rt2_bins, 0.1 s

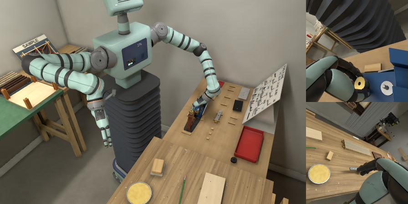R 398 -466 420, 0 1 -100, 87 -50 0, 81, tips 13 -10 103, 18 89 104, 3 90 105. L 358 234 43, 0 1 -100, 54 84 1, 23, tips 15 -21 104, 20 -57 106, 5 -58 105. Base. Camera 972 -767 1081, -55 54 -63, 72 69 -5

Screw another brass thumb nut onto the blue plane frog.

0 128 128 128 128 128 128 0 128 128 128 128 128 128 128 128 128 128 128 128 126 127 169 161 128 129 128 128 127 128 128 127 128 128 128 128
